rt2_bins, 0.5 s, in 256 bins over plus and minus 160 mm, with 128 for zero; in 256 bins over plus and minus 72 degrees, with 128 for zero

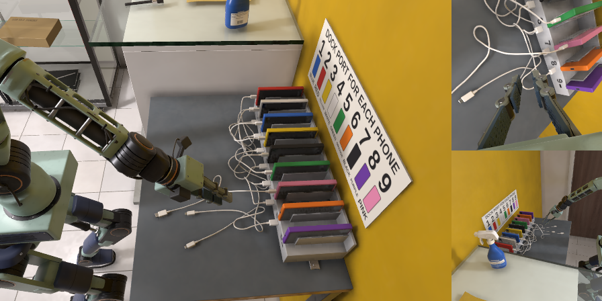R 555 -92 102, 64 4 -77, 77 -13 63, 22. Base. Camera 503 -477 802, 9 61 -79, 99 -10 4

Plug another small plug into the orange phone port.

0 114 133 121 124 146 89 214 128 128 128
